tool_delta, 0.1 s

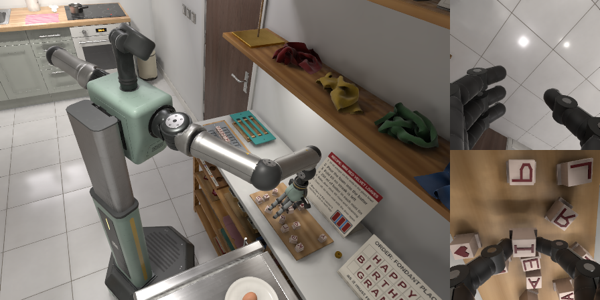R 357 1019 800, -5 100 -2, -93 -6 -37, 18, tips 0 -20 144, 23 93 138, 0 16 145, -23 92 138. L -726 1108 1554, -1 100 0, -87 -1 49, 40, tips 0 29 145, 23 -28 147, 0 -28 147, -23 -28 147. Base. Camera 1104, 4 66 75, 100 -6 0

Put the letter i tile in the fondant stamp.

R483503483500500499485t500521491i500497502m500468483r500498501 L500500500500500500501t500500500i500501500m500501500r500501500
